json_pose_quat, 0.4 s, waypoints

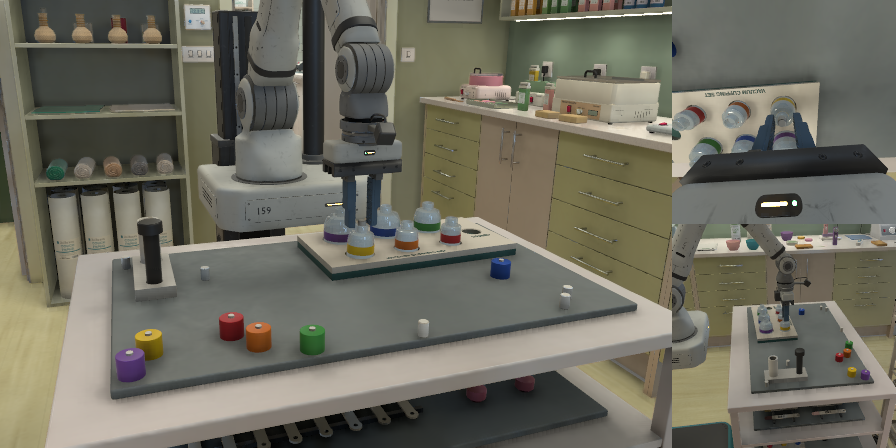R 500 29 92, -1 0 -100, 3 -100 0, 26. Base. Camera 1320 -330 351, -89 35 -29, 36 93 1
{"arm": {"position": [0.500, 0.029, 0.092], "rotation": [0.000, -1.000, -0.013, 0.005], "gripper": 0.026}, "base": [0.000, 0.000, 0.000]}

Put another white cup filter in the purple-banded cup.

{"arm": {"position": [0.501, 0.028, 0.096], "rotation": [0.000, -1.000, -0.009, 0.005]}}
